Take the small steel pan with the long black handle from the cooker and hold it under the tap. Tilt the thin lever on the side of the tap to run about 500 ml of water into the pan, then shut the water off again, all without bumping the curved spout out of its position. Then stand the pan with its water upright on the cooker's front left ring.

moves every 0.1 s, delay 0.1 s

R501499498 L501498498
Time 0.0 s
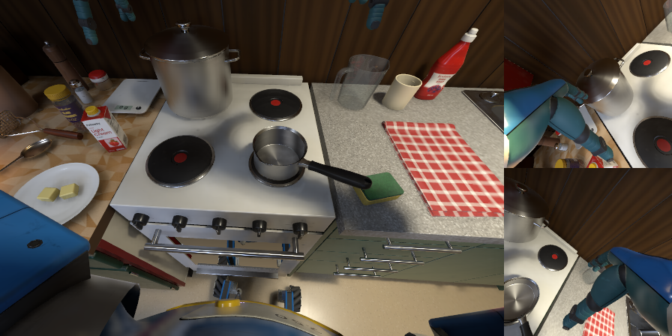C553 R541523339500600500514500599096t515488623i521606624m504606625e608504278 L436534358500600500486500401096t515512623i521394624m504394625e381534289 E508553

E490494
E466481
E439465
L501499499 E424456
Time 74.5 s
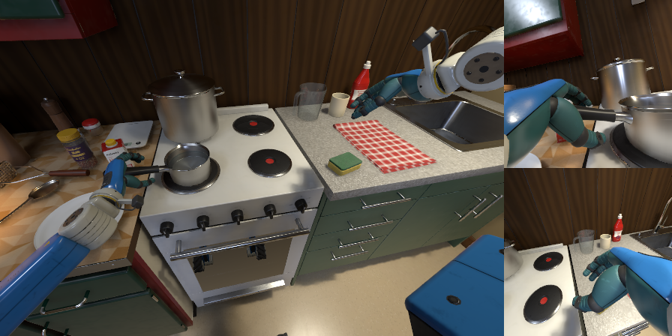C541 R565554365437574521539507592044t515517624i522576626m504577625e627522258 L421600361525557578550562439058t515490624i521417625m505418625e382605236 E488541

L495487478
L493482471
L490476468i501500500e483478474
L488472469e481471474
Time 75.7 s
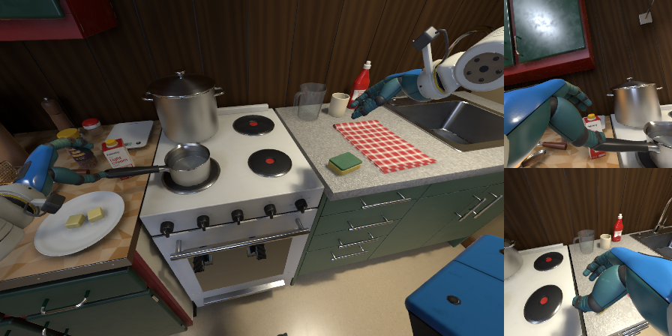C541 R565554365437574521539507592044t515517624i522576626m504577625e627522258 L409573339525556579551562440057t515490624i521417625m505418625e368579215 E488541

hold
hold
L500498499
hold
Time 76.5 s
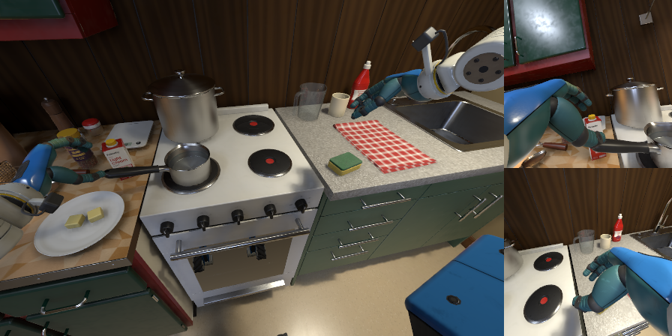C541 R565554365437574521539507592044t515517624i522576626m504577625e627522258 L409573339525556579551562440057t515490624i521417625m505418625e368578215 E488541

hold
hold
hold
hold
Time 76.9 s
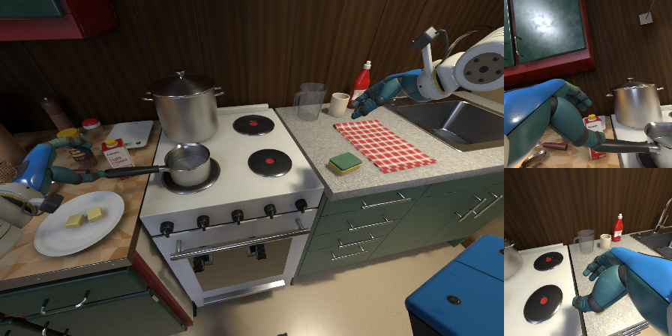C541 R565554365437574521539507592044t515517624i522576626m504577625e627522258 L409573339525556579551562440057t515490624i521417625m505418625e368578215 E488541

hold
hold
hold
hold
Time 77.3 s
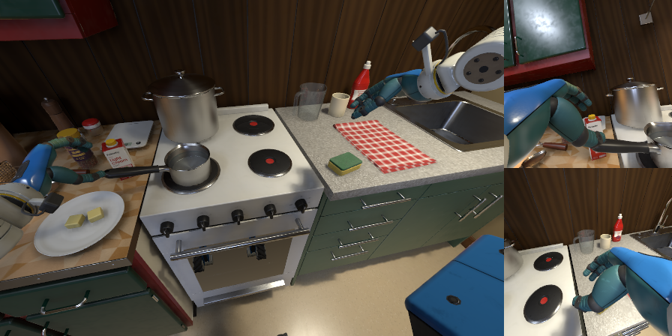C541 R565554365437574521539507592044t515517624i522576626m504577625e627522258 L409573339525556579551562440057t515490624i521417625m505418625e368578215 E488541

done
